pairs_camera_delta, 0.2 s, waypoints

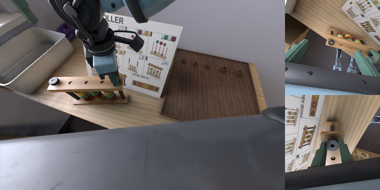R -96 -57 334, -1 46 89, 23 87 -45, 28. L -328 -182 225, 1 53 85, 100 -9 5, 110. Base. Head -6 63. Camera 1203, 0 -46 -89

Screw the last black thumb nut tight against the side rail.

R: grip=-8 | L: position x=+0 y=+0 z=+0 | base forward=+0 left=+0 turn_left=+0.0
